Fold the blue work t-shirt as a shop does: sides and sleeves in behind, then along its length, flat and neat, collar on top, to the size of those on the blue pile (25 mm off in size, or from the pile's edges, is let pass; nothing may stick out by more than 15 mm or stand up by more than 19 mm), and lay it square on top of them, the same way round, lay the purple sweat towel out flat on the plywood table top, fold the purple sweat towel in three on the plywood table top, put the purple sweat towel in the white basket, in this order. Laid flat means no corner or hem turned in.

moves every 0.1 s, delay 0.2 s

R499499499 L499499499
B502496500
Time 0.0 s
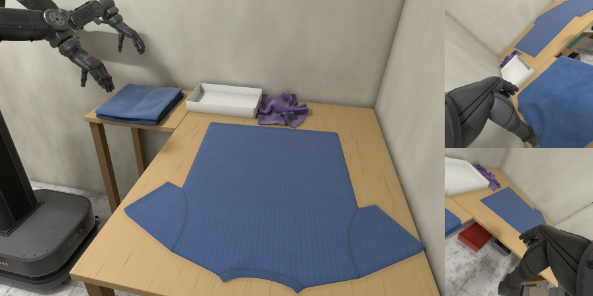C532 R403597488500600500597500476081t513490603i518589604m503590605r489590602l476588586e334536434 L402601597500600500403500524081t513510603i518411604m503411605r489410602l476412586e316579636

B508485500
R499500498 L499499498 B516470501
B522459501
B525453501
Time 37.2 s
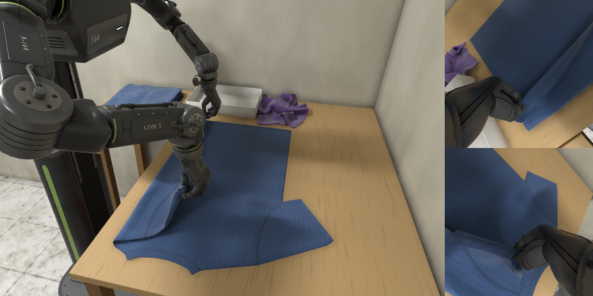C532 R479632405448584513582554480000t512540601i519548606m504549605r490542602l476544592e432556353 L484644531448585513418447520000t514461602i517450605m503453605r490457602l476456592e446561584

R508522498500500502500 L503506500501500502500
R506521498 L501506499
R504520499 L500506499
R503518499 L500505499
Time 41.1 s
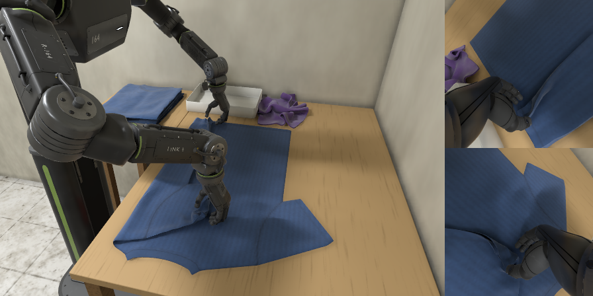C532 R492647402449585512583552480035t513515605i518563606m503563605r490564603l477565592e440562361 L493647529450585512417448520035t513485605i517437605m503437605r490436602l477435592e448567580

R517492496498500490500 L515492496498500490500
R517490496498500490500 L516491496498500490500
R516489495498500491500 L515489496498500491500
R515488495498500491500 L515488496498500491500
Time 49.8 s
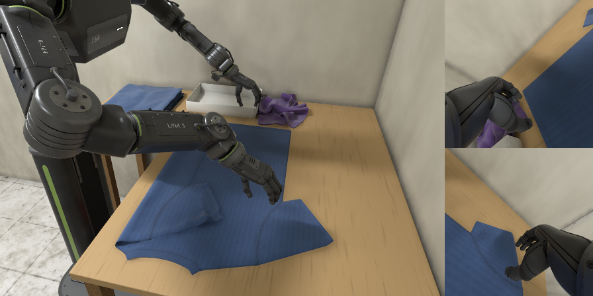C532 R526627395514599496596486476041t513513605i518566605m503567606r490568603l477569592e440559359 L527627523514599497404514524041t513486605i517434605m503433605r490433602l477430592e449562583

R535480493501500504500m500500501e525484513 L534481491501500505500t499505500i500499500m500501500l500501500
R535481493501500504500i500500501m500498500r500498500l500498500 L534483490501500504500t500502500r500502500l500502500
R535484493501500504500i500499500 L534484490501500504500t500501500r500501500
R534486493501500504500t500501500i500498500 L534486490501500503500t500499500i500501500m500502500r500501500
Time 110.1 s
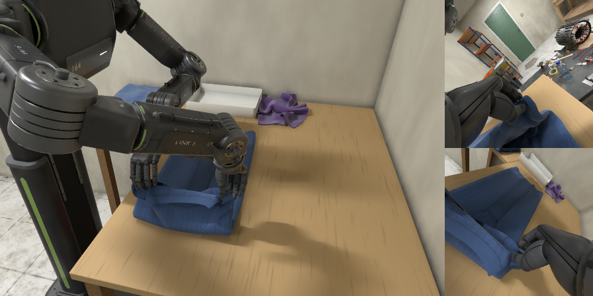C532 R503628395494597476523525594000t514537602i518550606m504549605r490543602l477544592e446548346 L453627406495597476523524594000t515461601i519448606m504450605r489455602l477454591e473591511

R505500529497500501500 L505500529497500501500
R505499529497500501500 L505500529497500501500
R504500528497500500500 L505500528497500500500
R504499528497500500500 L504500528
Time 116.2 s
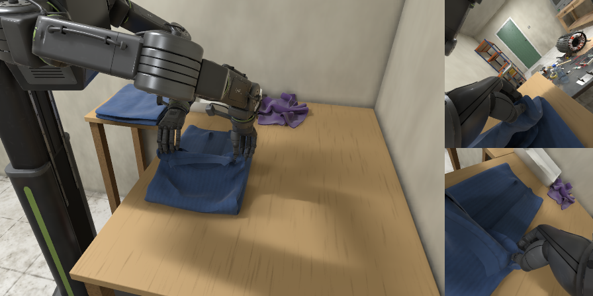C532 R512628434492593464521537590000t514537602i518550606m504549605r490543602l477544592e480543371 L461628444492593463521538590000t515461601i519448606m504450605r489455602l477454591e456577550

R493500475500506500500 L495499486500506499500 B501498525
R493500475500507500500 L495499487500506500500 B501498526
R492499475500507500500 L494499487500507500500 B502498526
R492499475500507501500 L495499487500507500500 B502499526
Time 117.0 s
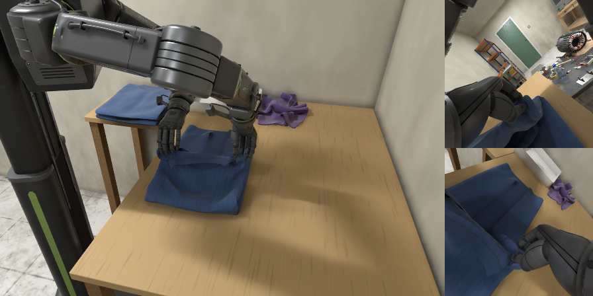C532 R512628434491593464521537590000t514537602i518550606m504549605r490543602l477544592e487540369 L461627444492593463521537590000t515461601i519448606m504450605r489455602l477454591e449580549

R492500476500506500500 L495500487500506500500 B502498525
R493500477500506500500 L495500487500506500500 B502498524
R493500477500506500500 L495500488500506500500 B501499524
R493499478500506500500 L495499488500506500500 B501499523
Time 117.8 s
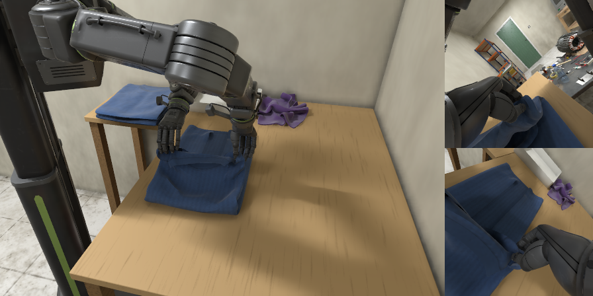C532 R511628434492593463521537590000t514537602i518550606m504549605r490542602l477544592e493539368 L461628444492593464521537590000t515461601i519448606m504450605r489455602l477454591e443581547

R494499482500505500500 L496499490500505499500 B501499519
R494499482499505500500 L495499490500505499500 B501499518
R494500483499504500500 L496499491500505500500 B501499517
R495500484500504500500 L496499492500504500500 B501498517
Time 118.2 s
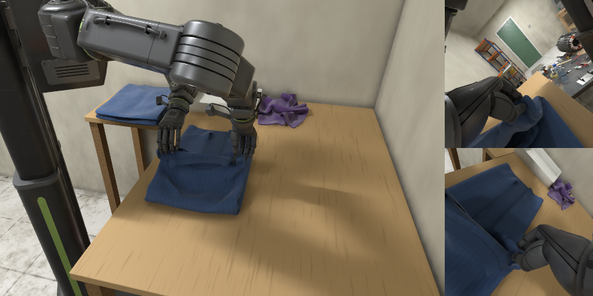C532 R511628434492593464521537590000t514537602i518550606m504549605r490542602l477544592e495539367 L461627444492593464521537590000t515461601i519448606m504450605r489455602l477454591e440582545

R495500485500504500500 L497499492500504500500 B501498516
R495499486500504500500 L497500493500504500500 B501499515
R495499487499503500500 L496499493 B501499513
R495499489499503500500 L496499495500503500500 B501499512
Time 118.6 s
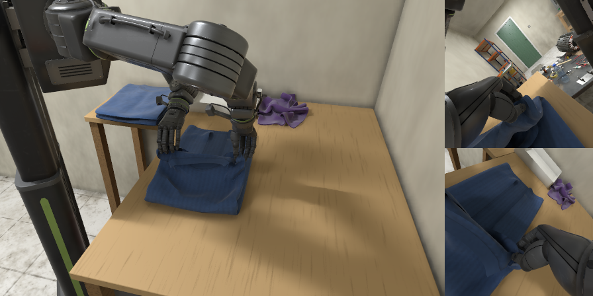C532 R511628433492593464521537590000t514537602i518550606m504549605r490543602l477544592e496539367 L461627444492593464521537590000t515461601i519448606m504450605r489455602l477454591e437582544

R496499490500503500500 L497499495 B501499511
R497499491500503500500 L498500495500503500500 B500500510
R497499492 L497500495 B500500508
R497499493500502500500 L497499496 B500500507
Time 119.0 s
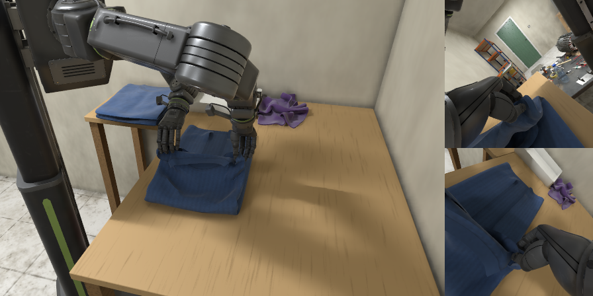C532 R511628433492593463521538590000t514537602i518550606m504549605r490543602l477544592e497539367 L461627444492593464521537591000t515461601i519448606m504450605r489455602l477454591e436583543

R497499494 L497499497500502500500 B501499506
R498499496 B501499504
R498500497500501500500 B500500503
L499499499
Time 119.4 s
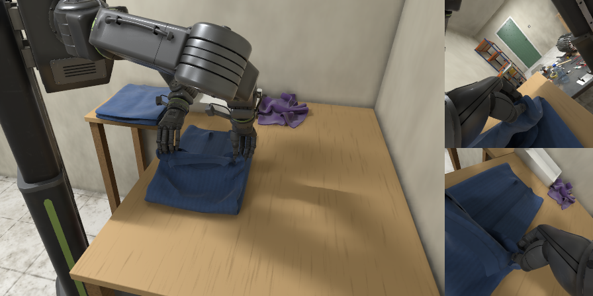C532 R511628433492593463521538590000t514537602i518550606m504549605r490543602l477544592e497539366 L460627444492593464521537590000t515461601i519448606m504450605r489455602l477454591e435583543

R497499499
hold
hold
L499500500
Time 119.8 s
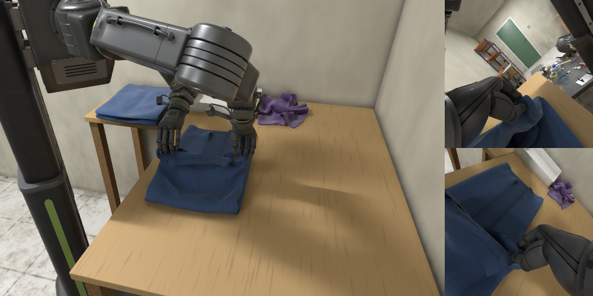C532 R511628433491593464522537590000t514537602i518550606m504549605r490543602l477544592e497540366 L461627444491593464521537590000t515461601i519448606m504450605r489455602l477454591e435583542

hold
hold
hold
R499499504 L499499504
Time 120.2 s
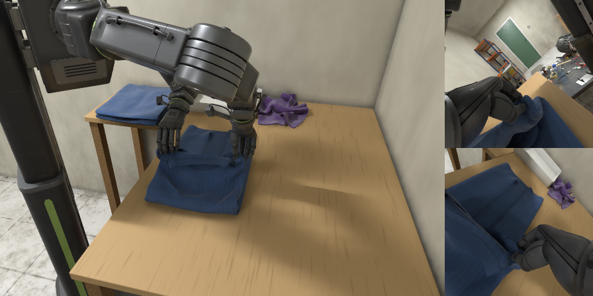C532 R511628433491593464522537590000t514537602i518550606m504549605r490543602l477544592e497540366 L461627443491593464521537590000t515461601i519448606m504450605r489455602l477454591e435583542

R500499507 L500499507
R501500510e505505508 L501500511
R502500513e506506509 L502500513
R502500515 L502500515
R502500516 L502500516
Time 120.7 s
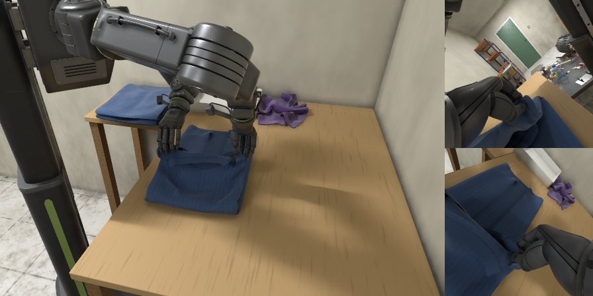C532 R511628434491593463522538590000t514537602i518550606m504549605r490543602l477544592e498540367 L461627445491593464521537590000t515461601i519448606m504450605r489455602l477454591e434583543

R502500517 L502500517
R502500518 L503501519
R503500520 L503501520
R503500522 L503502522
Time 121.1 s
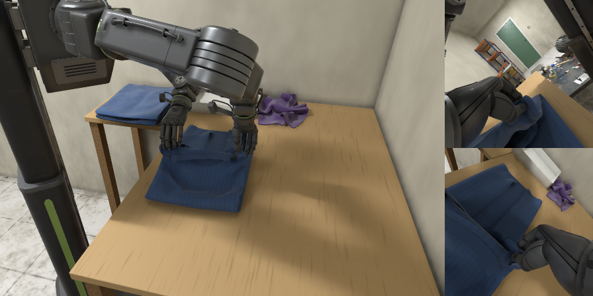C532 R513628439491593463522538590000t514537602i518550606m504549605r490543602l477544592e500541371 L462628450491593464521537590000t515461601i519448606m504450605r489455602l477454591e432583546

R503501523 L503502523
R503501524 L503502524
R503502524 L504502524
R504502525500499500500 L504503525
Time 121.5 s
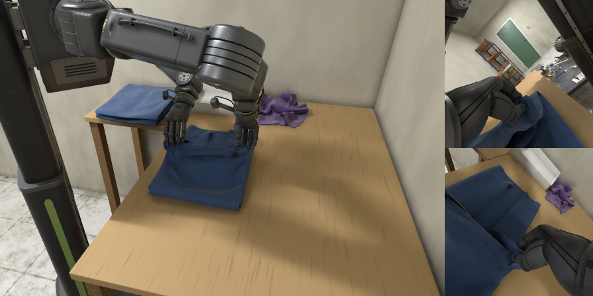C532 R514628446491593463521538590000t514537602i518550606m504549605r490543602l477544592e504542377 L464628457492593464521537590000t515461601i519448606m504450605r489455602l477454591e429582550

R504502526 L504503526
R504502527 L504504526
R504503527 L504504527500499500500
R503503527 L504504527e493496509
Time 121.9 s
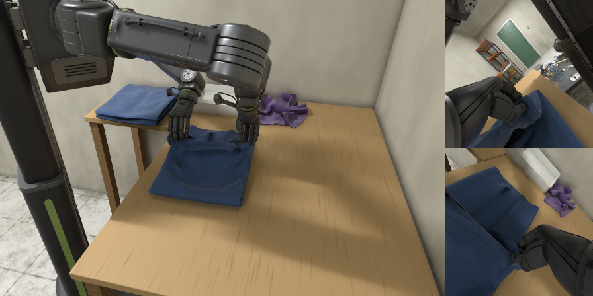C532 R516629454491592463521538590000t514537602i518550606m504549605r490542602l477544592e507543385 L466629465492593464521537590000t515461601i519448606m504450605r489455602l477454591e426582553

R503504527 L504504527e494495509
R504504527 L504505527
R504505526 L504506527
R504506526e504504528 L504507527
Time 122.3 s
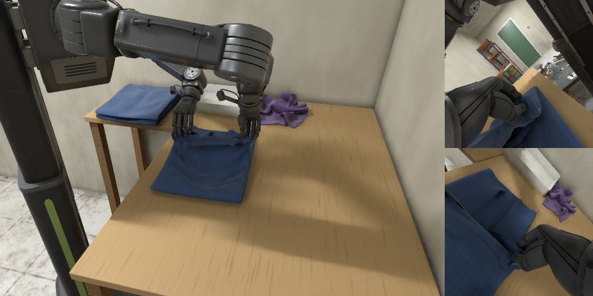C532 R518631463491592463520538590000t514537602i518550606m504549605r490542602l477544592e510545394 L467631474492593463521538590000t515461601i519448606m504450605r489455602l477454591e423581556

R503508525 L503507525
R503508525501499499500 L503508525
R503508524 L503509524
R503508523 L503509523
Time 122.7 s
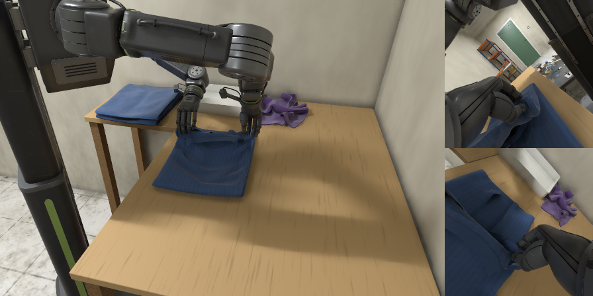C532 R519633472491592463521538590000t514537602i518550606m504549605r490542602l477544592e511546403 L469633483492593463520538590000t515461601i519448606m504450605r489455602l477454591e421580558

R502508522 L503508522
R502508521 L503508521
R502508519 L503508519
R503508518 L503508518
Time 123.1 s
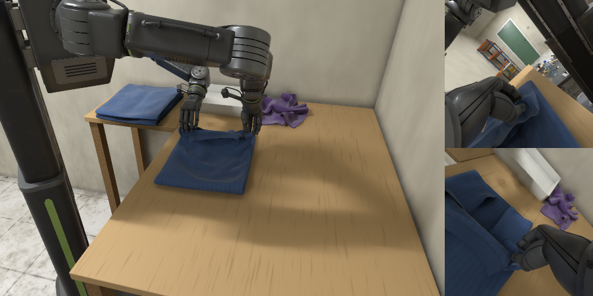C532 R521636480492593463520538591000t514537602i518550606m504549605r490542602l477544592e512549411 L471636491492593463520538590000t515461601i519448606m504450605r489455602l477454591e420580559

R502508516 L502508517
R502507515 L502508515
R502507514 L501507513500499500500
R501507512 L502507512
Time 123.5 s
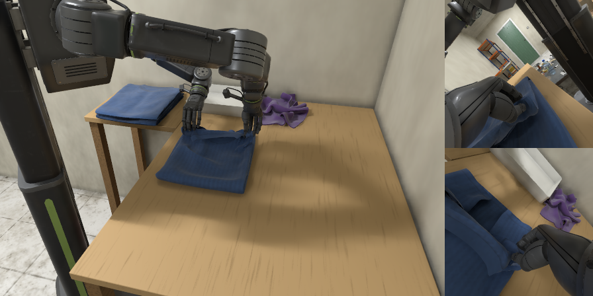C532 R522639486492593463520538591000t514537602i518550606m504549605r490542602l477544592e511552417 L472639497492593463520538590000t515461601i519448606m504450605r489455602l477454591e419581559

R501506511 L501506511e503498499
R501505509 L501506509
hold
hold
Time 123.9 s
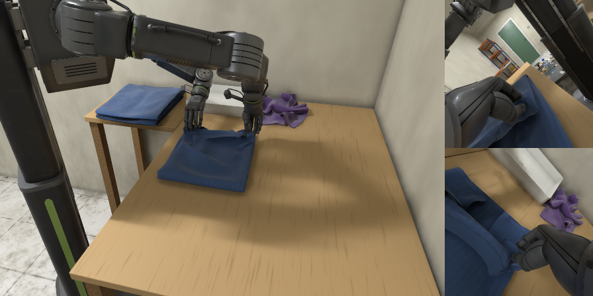C532 R523641491492593463520538591000t514537602i518550606m504549605r490542602l477544592e510555422 L473641501492593463520538590000t515461601i519448606m504450605r489455602l477454591e419581559

hold
L499499500
hold
hold
hold
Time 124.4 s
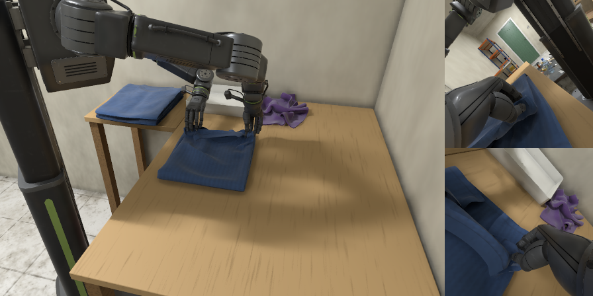C532 R523642492492593464520537591000t514537602i518550606m504549605r490542602l477544592e509556424 L473642503492593463520538591000t515461601i519448606m504450605r489455602l477454591e420581558

R499499500
L499499501
hold
hold
R499500500
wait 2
L499500500
hold
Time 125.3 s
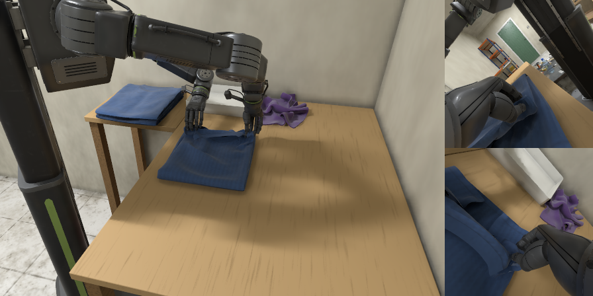C532 R523643492492593464520537591000t514537602i518550606m504549605r490542602l477544592e509556424 L473642503492593463520538591000t515461601i519448606m504450605r489455602l477454591e420581559

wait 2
R499500500 L499500500
R499501500 L499502500
R499503501 L500504500
R499504501 L500505500
R499505501 L500506500
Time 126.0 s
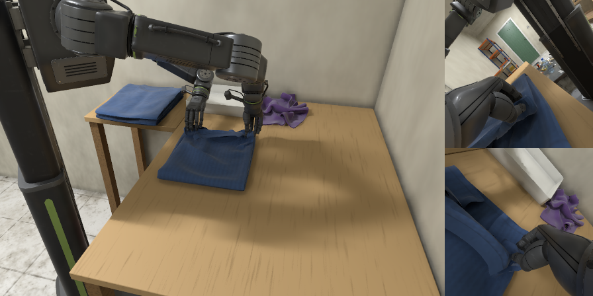C532 R523643493492593464520537591000t514537602i518550606m504549605r490542602l477544592e509556424 L473643504492593463520538591000t515461601i519448606m504450605r489455602l477454591e420581558

R499505501 L499506501
R499504501 L499505501
R500503500 L499504501
R499502500
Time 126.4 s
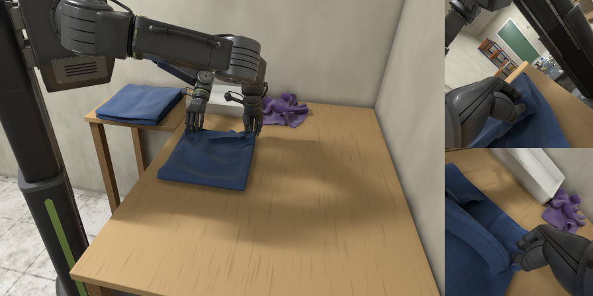C532 R523645493492593464520537591000t514537602i518550606m504549605r490542602l477544592e509557425 L473645504492593463520538590000t515461601i519448606m504450605r489455602l477454591e420582557

hold
R499500499
hold
hold
R499499499t504531481i499477489m500489495 L499499499t502475485i498522491m500510496
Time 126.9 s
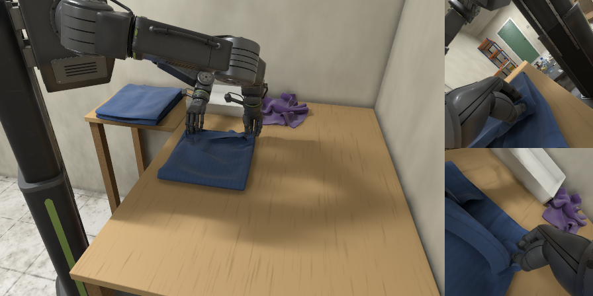C532 R523646493492593464520537591000t514537602i518550606m504549605r490542602l477544592e508558425 L473646504492593463520538591000t515461601i519448606m504450605r489455602l477454591e420582557

R499498499t501517492i499486494m499494497r500504500l500503500 L499498499t502479488i498519492m500508496
R499497498t499498500i500496498m499500499r500507500l499507500 L499497498t501486493i499516494m500506497r500499500l500498500
Rt499492502i501500500m499501500r500507500l500506500 Lt500501500i501508498m500502499r500496500l500495500
R499497498t499487502i501503500m500505500r500508500l500508500 L499497498t498512503i500500499m499498500r500492500l501493500
R498497498t499490502i500502500m500503500r500504500l501504500 Lt498512503i500500499m499499500r500495500l500494500
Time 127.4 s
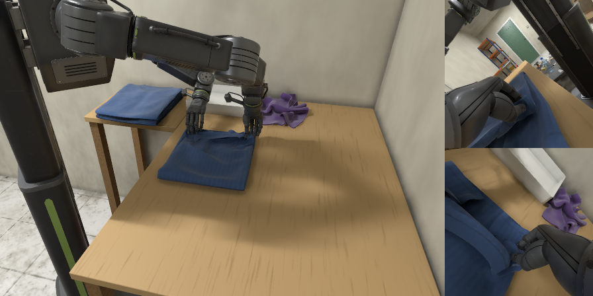C532 R523645493492593464520537591001t514536603i517550606m503549605r490546602l477547592e509558425 L473646504492593463520538590000t515461602i518448606m504450605r489455602l477454591e420582557

R498497498t499490501i500505500m500506500r500506500l500506500 L498497498t498515502i500494500m499494500r500493500l500492500
R499497498t500498500i500502500m500501500r500502500l500502500 Lt499508501i500497500m500498500r500498500l500497500
R499497498t500496500i500506500m500505500r500506500l500506500 L499497498t500507500i500494500m500494500r500494500l500494500
R499497498t500500499i500502500m500502500r500502500l500502500 L499497498t500501500i500498500m500498500r500498500l500498500
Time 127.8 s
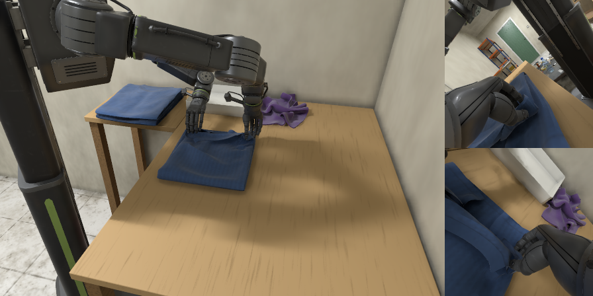C532 R523645493492593464520537591016t513524605i518552605m503553605r490553602l477554592e509557424 L473645504492593463520538591013t513473605i518448605m503448605r489448602l477446591e420582557

R498496498502500500500t500497500i500504500m500504500r500504500l500505500 L499495498502500499500t500502499i500496500m500496500r500495500l500496500
R498494498504500499500t500499500i500502500m500502500l500502500 L499494498504500499500t500501500
R498491497507500498500t500497500i500503500m500503500r500503500l500503500e504493488 L499492497507500498500t500503500i500497500m500497500r500497500l500496500
R498489496509500498500 L498490496508500498500m500497500r500498500
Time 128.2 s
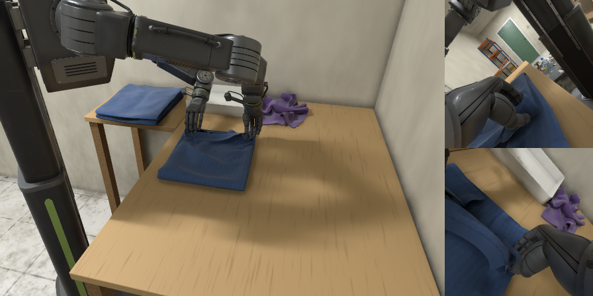C532 R523644492492593464520537591022t513522604i518557606m503557605r489557602l477559592e509557424 L473644503492593464520537591023t512479605i518443605m503443605r489443602l477442591e420582558

R497487496511500498500t500497500i500503500m500503500r500503500l500503500 L498487496510500498500t500503500i500497500m500497500r501497500l500497500
R497486495512500498500 L499486495511500498500l500498500
R497484494513500497500t500496500i500503500m500503500r500503500l500504500 L499485494512501498500t500503500i500497500m500497500r500497500l500497500
R496484493514500497500t500497500l500502500 L499484493513501497500r500498500e508481507
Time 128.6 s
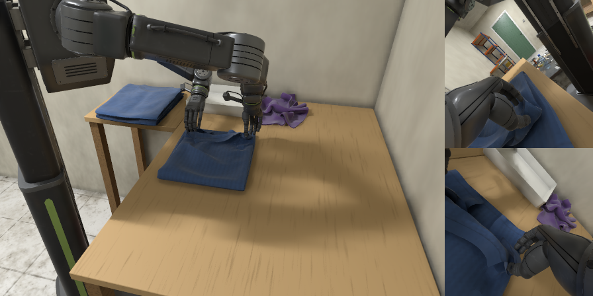C532 R523641492494596473521528594028t512519604i518560606m503560605r489560602l477562592e510554418 L473641503494596472520529594029t512481605i518440605m503440605r489440602l477438592e419579560

R495485492516500497500t500496500i500504500m500503500r500503500l500504500 L499484493514501497500t500504500i500497500m500497500r500497500l500497500
R494487492516500497500t500498500i500502500l500502500 L498486492514500497500t500502500
R494491491517500497500t500496500i500504500m500504500r500504500l500504500 L498491492514500497500t500504500i500496500m500496500r500496500l500496500
R494495491516500497500t500498500i500502500m500502500r500502500l500502500 L498495491514500497500t501502500i500498500m500498500r500498500l500498500
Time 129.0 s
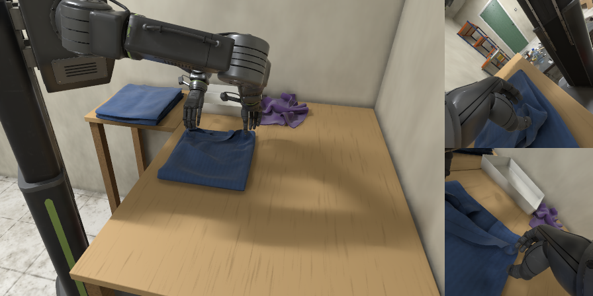C532 R522636490498599488521512597035t512516604i518563606m503563605r489563602l477565592e511553408 L473637501497599486522514597035t512484605i518437605m503437605r490436602l477435592e421573563

R494499491516500497500t500496500i500504500m500504500r500504500l500504500 L499498491515500497500t501504500i500496500m500496500r500496500l500496500
R493500491516500497500t500498500i500502500m500502500r500502500l500501500 L499499491514500497500t500502500i500498500m500498500r500498500l500498500
R493501491515500497500t500496500i500503500m500504500r500504500l500503500 L499499491513500497500t500504500i500496500m500496500r500496500l500496500
R494500491514500497500t500498500m500502500r500502500 L499499492513501497500t500502500i500498500m500498500r500498500l500498500
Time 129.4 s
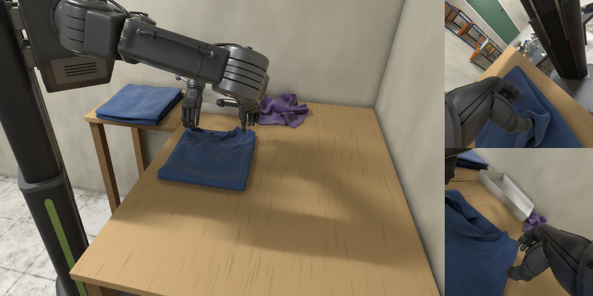C532 R521634488502600507522493597041t512513604i518567606m503567605r489567602l476569592e509556397 L473635499501600503522497598042t513488605i518434605m503433605r490433602l477431592e425569563

R494500492513500498500t500496500i500503500m500503500r500503500l500503500 L498499492511501497500t500503500i500497500m501497500r500497500
R495500493512501498500 L499499493510500497500l500499500
R495500494510501498500i500502500m500502500r500502500l501502500 L499500494508500498500t500503500i500498500m500498500r500498500l501499500
R496501495508500498500 L499500495507500499500t500502500
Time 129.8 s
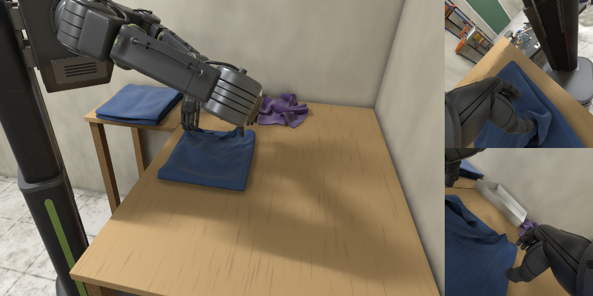C532 R519634486505597523521477595048t512509604i518570606m503570605r489570602l476572592e504563388 L473634497504598518522481596048t513491605i518430605m503430605r490430602l476428592e429566561

R497500496 L498499497505500499500l500499500
L498499498l500499500
hold
L499500500
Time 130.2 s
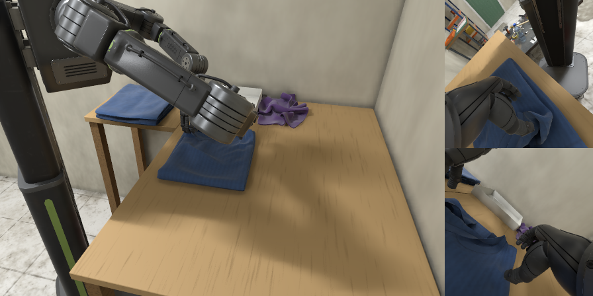C532 R518634485508594532521467592052t512507604i518571606m503572605r489572602l477574592e500568383 L473634495506596526522473594052t513493605i518429605m503428605r490428602l477427592e432565559

hold
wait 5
R499500502 L499501500
R499501503 L498503499
R499502504 L498505498
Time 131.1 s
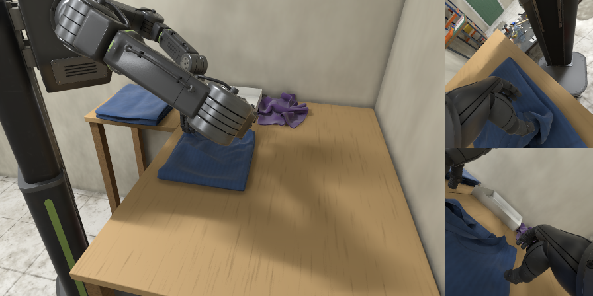C532 R518634484508594533521466592052t512507604i518571606m503572605r489572602l477574592e499568382 L473634495507596527521472594053t513493605i518428605m503428605r490428602l477426592e433565559

R499503504 L498505498
R499503504 L499505498
R499503505 L499506498
R499503505 L499507498
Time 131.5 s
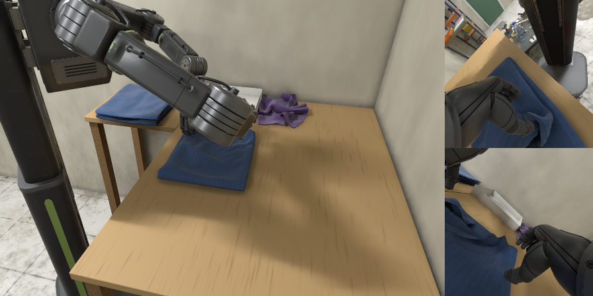C532 R518635486507594533521466592052t512507604i518571606m503572605r489572602l477574592e499569383 L473636495507596527521472594053t513493605i518428605m503428605r490428602l477426592e433566559

R500504506 L499507498
R500505507501501500500 L499507499
R500505507 L499507499
R500506507 L499508499
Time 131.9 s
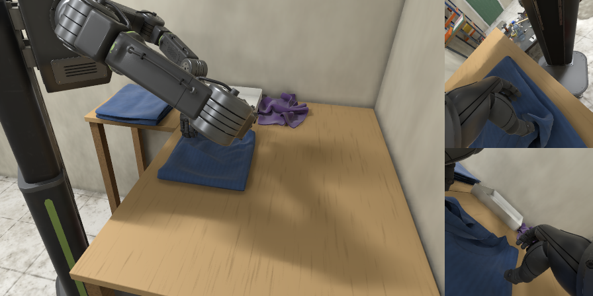C532 R519636487508594533521466592052t512507604i518571606m503572605r489572602l477574592e500570385 L473638494507596527521472594053t513493605i518428605m503428605r490428602l477426592e433567558

R500506508 L499508500
R500506509 L499508501e502501498
R501507509 L500508503500500500500
R501508510 L500508505
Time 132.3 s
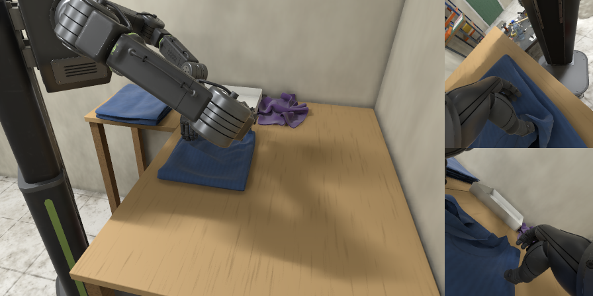C532 R519638490507594534521466591052t512507604i518571606m503572605r489572602l477574592e499573388 L473641494507596527521472594053t513493605i518428605m503428605r490428602l477426592e433569557

R501508511 L501508507
R501507511 L501506509
R501505512 L501503511
R502503512 L502501513
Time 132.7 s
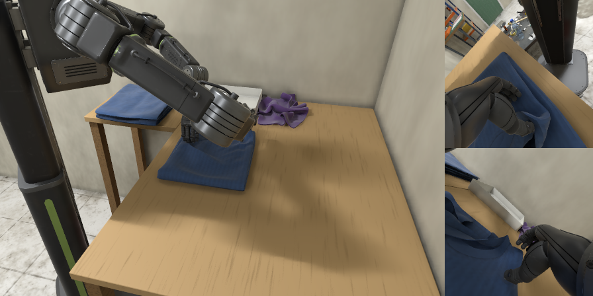C532 R520641493507594534521466591052t512507604i518571606m503572605r489572602l477574592e500575391 L473644495506596527522472594053t513493605i518428605m503428605r490428602l477426592e433569557

R502502513 L502499515
R502502514 L503499517
R502502515 L503499518
R501501515 L503499518
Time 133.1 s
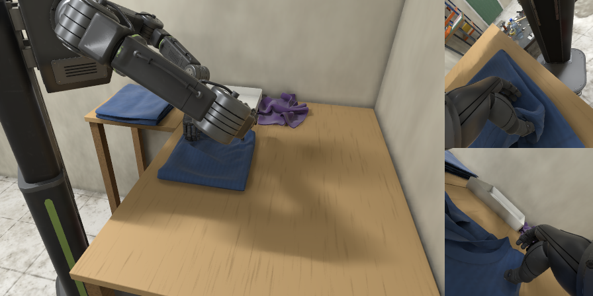C532 R521643497507594534522466591052t512507604i518571606m503572605r489572602l477574592e500576396 L474645500506596527522472594053t513493605i518428605m503428605r490428602l477426592e432569558

R501501514 L502499518
R502501514 L502499518
R502501513 L502499517
R502501513 L503500516500500500500
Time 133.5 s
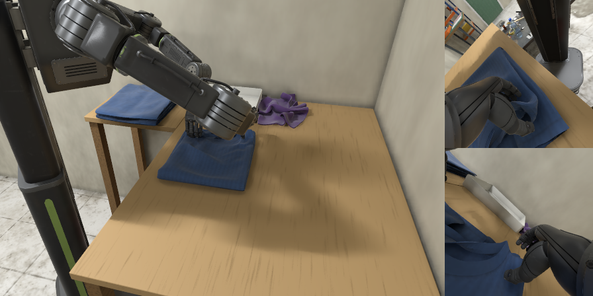C532 R522644502508594533521466591052t512507604i518571606m503572605r489572602l477574592e501576401 L476644506506596527522472594053t513493605i518428605m503428605r490428602l477426592e430568560

R501501513 L503500516
R502501512 L502500516
R501501512 L502500516
R502501512 L502500515
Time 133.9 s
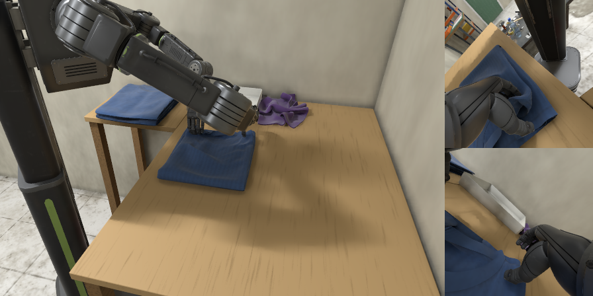C532 R523644507507594534521466591052t512507604i518571606m503572605r489572602l477574592e501577405 L477645511506596527522473594053t513493605i518428605m503428605r490428602l477426592e428567562

R501501512 L502500515
R502501512 L502500515
R501501511 L502501515
R501500511 L502501515
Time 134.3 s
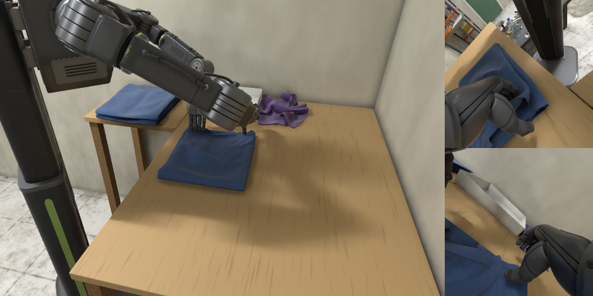C532 R524645511508594534521466591052t512507604i518571606m503572605r489572602l477574592e502577410 L478645516506596527522473594053t513493605i518428605m503428605r490428602l477426592e427567563

R502500510 L502501514
R502500510 L502500514
R502500509 L502500513
R501500509 L502500513
